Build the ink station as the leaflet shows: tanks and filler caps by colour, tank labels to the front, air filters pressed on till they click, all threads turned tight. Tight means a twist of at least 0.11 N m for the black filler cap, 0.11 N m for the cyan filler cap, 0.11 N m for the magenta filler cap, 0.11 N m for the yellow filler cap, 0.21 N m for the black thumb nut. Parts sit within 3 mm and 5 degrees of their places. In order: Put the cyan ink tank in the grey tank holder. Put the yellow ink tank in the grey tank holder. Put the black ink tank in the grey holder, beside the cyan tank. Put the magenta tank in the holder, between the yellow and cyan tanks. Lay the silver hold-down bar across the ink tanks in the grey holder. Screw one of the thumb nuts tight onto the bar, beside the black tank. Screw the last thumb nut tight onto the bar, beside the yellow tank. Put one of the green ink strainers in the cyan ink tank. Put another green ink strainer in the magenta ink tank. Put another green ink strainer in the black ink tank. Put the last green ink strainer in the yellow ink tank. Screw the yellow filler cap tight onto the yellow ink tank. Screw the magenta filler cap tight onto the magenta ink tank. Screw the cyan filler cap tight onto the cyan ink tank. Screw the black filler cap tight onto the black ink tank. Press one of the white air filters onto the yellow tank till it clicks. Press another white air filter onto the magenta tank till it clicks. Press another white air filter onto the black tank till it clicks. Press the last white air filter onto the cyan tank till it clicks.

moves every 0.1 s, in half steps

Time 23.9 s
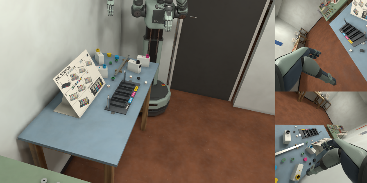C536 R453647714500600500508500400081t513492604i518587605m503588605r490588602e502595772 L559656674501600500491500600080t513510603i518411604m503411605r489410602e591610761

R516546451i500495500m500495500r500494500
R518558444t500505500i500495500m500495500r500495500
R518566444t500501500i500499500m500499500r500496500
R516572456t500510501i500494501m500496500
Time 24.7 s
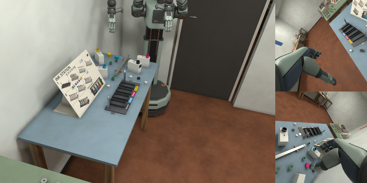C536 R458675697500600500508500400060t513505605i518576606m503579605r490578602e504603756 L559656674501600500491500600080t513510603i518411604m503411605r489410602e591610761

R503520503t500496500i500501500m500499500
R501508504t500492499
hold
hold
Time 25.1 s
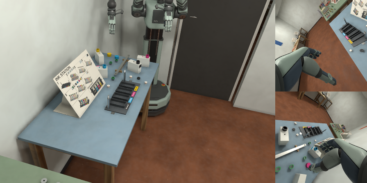C536 R458678697500600500508500400063t513501604i518577606m503577605r490578602e503604755 L559656674501600501491500600080t513510603i518411604m503411605r489410602e591610761

hold
R503498501
hold
B501502498
B505508492
B511517484
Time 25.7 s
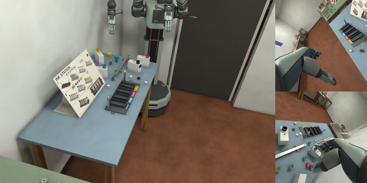C536 R458678698500600499507499400063t513501604i518577606m503577605r490578602e504604754 L559656674501600500492500600080t513510603i518411604m503411605r489410602e592610760

B516526477
B521534469
B526540463
B530546457
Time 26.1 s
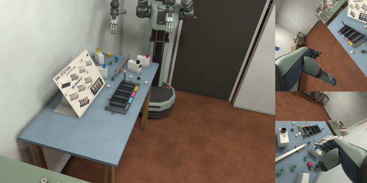C536 R463677699499600500498500400063t513501604i518577606m503577605r490578602e514604751 L561656666501600500501500600080t513510603i518411604m503411605r489410602e602610748

B534550453
B535553450
B537555448
B537555448
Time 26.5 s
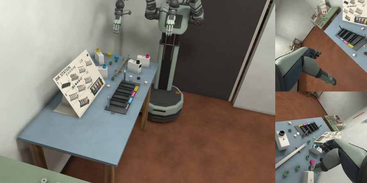C536 R469678700500600500483500401063t513501604i518577606m503577605r490578602e528604744 L561656653501600500516500599080t513510603i518411604m503411605r489410602e614610728

B536553449
B534551452
B531547455
B527542461
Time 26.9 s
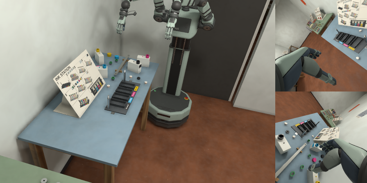C536 R476677701499600500468500405063t513501604i518577606m503577605r490578602e540604736 L560657639501600500531499595080t513510603i518411604m503411605r489410602e623610707

B523536467
B518528473
B513520481
B507512489
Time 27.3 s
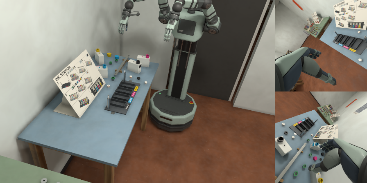C536 R480677700499600500460500408063t513501604i518577606m503577605r490578602e547604730 L559656632501600500539499592080t513510603i518411604m503411605r489410602e627610694

B503505495
B505506493
B512513485
B519522476
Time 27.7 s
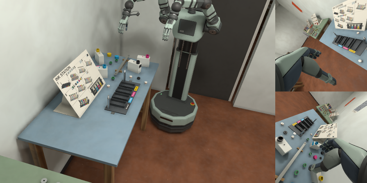C536 R479677703500600499458499409063t513501604i518577606m503577605r490578602e548604728 L556656632501600499541500591080t513510603i518411604m503411605r489410602e627610690

B526530467
B532537460
B537542455
B541545450
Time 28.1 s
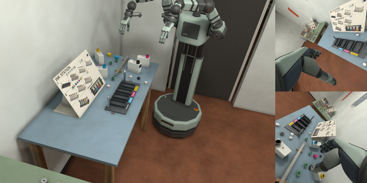C536 R483677699499600500447500415063t513501604i518577606m503577605r490578602e553604718 L551656620501600500552499586080t513510603i518411604m503411605r489410602e627610671

B543547446
R499500504 B544548445
B544548446
B543546448
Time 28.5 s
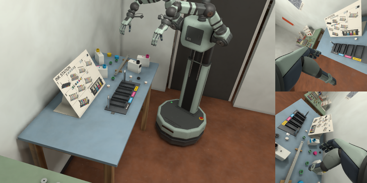C536 R485678698499600500434500425063t513501604i518577606m503577605r490578602e557604704 L538656608501600500565500576080t513510603i518411604m503411605r489410602e623610646

B540543451
B535539456
B530534462
B524527469
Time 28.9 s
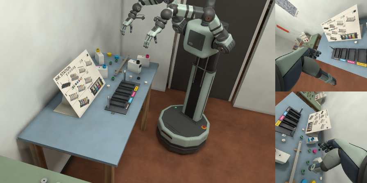C536 R486678695499600500424500435063t513501604i518577606m503577605r490578602e560604692 L527657599501600500575499566080t513510603i518411604m503411605r489410602e616610625

B517520478
B510512487
B504504495
B504502496
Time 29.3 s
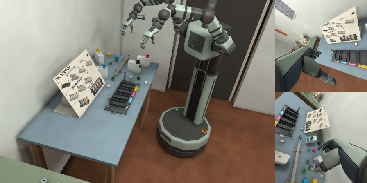C536 R487677694499600500421500438063t513501604i518577606m503577605r490578602e560604689 L523656597501600500578499562080t513510603i518411604m503411605r489410602e613610619

B510504492
B517507485
B524510480
B530513475
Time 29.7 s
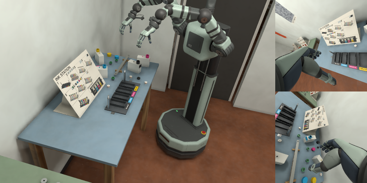C536 R484678696499600500419499442063t513501604i518577606m503577605r490578602e556605685 L517656597501600499581500559080t513510603i518411604m503411605r489410602e607610613

B535515470
B539517466
B543518462
B547520459
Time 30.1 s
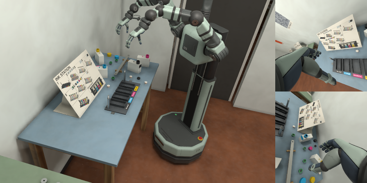C536 R477677695499600500413499450063t513501604i518577606m503577605r490578602e548604678 L499656593501600500586500550080t513510603i518411604m503411605r489410602e591610601

B550521456
B553521454
B555522453
B555522453
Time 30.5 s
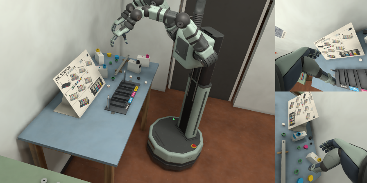C536 R468678696499600500407500463063t513501604i518577606m503577605r490578602e536604670 L475656592501600500593500538080t513510603i518411604m503411605r489410602e567610588

B554522453
B553521454
B552521455
B549520458
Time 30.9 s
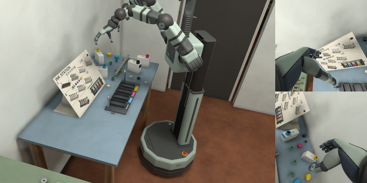C536 R459678700499600500403500477063t513501604i518577606m503577605r490578602e522604663 L451656596501600499597500524080t513510603i518411604m503411605r489410602e542610578

B545519461
B541517465
B537515468
B531513473
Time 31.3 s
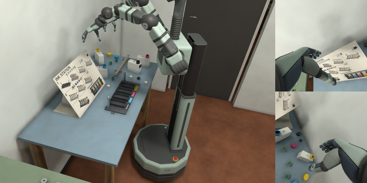C536 R451678702500600500401500488063t513501604i518577606m503577605r490578602e511604660 L433656600501600499599499513080t513510603i518411604m503411605r489410602e521610572

B525511478
B520509483
B513506488
B506503494
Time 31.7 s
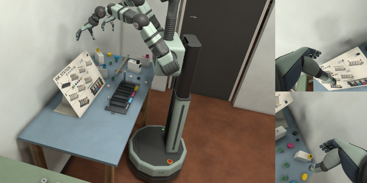C536 R448678704500600500400500493063t513501604i518577606m503577605r490578602e506604658 L424656603501600499600499508080t513510603i518411604m503411605r489410602e511610570

hold
hold
hold
hold
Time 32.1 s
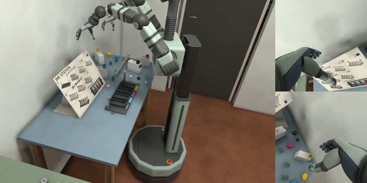C536 R449677705499600500400499493063t513501604i518577606m503577605r490578602e505604658 L424656604500600499600500508080t513510603i518411604m503411605r489410602e510610570

hold
hold
hold
hold
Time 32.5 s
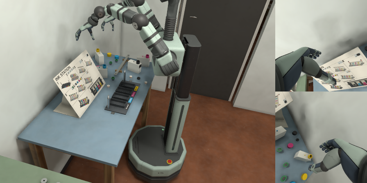C536 R448678704500600500400500493063t513501604i518577606m503577605r490578602e505604658 L423657603501600499600499508080t513510603i518411604m503411605r489410602e510610570

R503498490500492500500
R499498479500484500500
R495498463500470500500
R493498447500454500500
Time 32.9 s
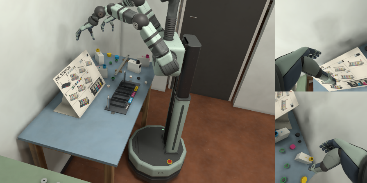C536 R448678700500600501402500481063t513501604i518577606m503577605r490578602e505604659 L424656604500600499600500508080t513510603i518411604m503411605r489410602e510610570

R492500433500442500500e499502522
R492504426500436500500e501502527
R492518424499432503500e495506534
R489536423499432503500e486516537
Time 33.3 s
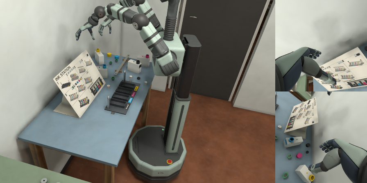C536 R445680685499600501422500437063t513501604i518577606m503577605r490578602e505605664 L424656603500600499600500508080t513510603i518411604m503411605r489410602e510610570

R489558423500434500500e472528534
R490576425500434500500e455542527
R489586423500432500500e440558516
R489592423500432500500e438568510
